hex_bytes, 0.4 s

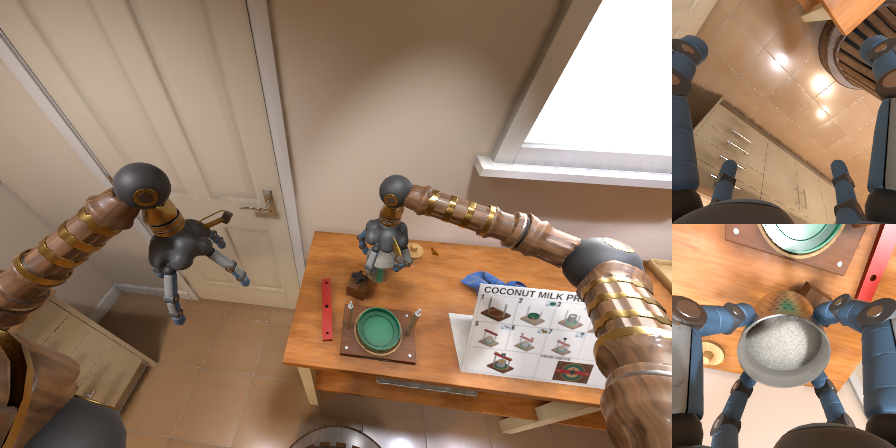R 148 677 515, 0 100 2, -80 -1 60, 90, tips 0 -56 179, 56 0 179, 0 54 179, -54 0 179. L -337 555 365, 0 100 0, 99 0 -11, 195, tips 0 110 179, 110 0 179, 0 -110 179, -110 0 179. Base. Camera 1749, 0 71 71, 100 0 0

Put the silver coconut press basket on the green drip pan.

CAA5459087F77EE8059D28008008008008008008008008008008008007FF7FB801800800800000800800800800800800800800800800800800800800800
